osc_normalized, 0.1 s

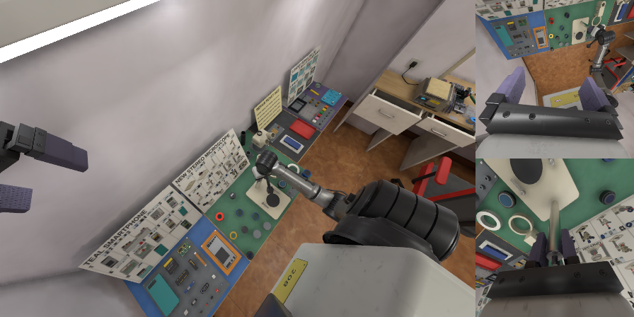R 309 -338 210, 0 0 -100, 42 91 0, 24. L 460 83 753, -16 -22 -96, -26 -93 26, 94. Base. Camera 203 -46 971, 31 -34 -89, -74 -68 0

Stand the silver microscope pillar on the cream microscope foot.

[0.000, 0.000, 0.000, 0.007, 0.003, -0.347, 0.78, 0.000, 0.000, 0.000, 0.000, 0.000, 0.000, -1.00, 0.000, 0.000, 0.000]
